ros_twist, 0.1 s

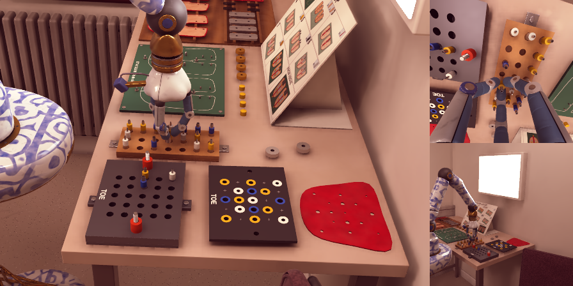R 432 46 66, 0 1 -100, 29 96 1, 7, tips 0 -11 146, 10 6 146, -11 6 146. Base. Camera 513 -882 702, 1 81 -58, 100 1 4

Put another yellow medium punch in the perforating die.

twist: {linear: {x: -0.010, y: -0.152, z: 0.066}, angular: {x: 0.00, y: -0.03, z: -0.49}}
gripper: {position: 0.000}
thumb: {thumb_x: 0.000, thumb_y: 0.000, thumb_z: 0.000}
index: {index_x: 0.000, index_y: 0.000, index_z: 0.000}
middle: {middle_x: -0.011, middle_y: 0.002, middle_z: 0.001}
cmd_vel: {linear: {x: 0.000, y: 0.000}, angular: {z: 0.00}}
